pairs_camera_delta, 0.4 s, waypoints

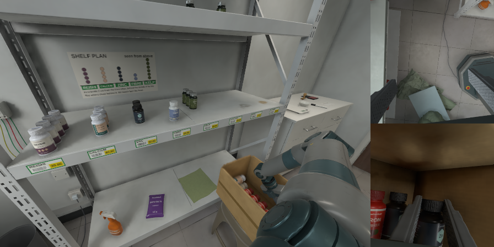R 560 483 737, 52 85 -4, 33 -24 -91, 38. L -711 49 -89, 0 89 46, 76 -30 57, 128. Base. Head -40 28. Camera 1108, 0 -89 -46

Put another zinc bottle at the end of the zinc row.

R: position x=-34 y=-159 z=-10 rotation rx=+15.1 ry=-16.4 rz=-11.4 grip=-37 | L: position x=+0 y=+0 z=-1 rotation rx=+0.1 ry=+0.0 rz=+0.0 | base forward=+0 left=+0 turn_left=+0.0
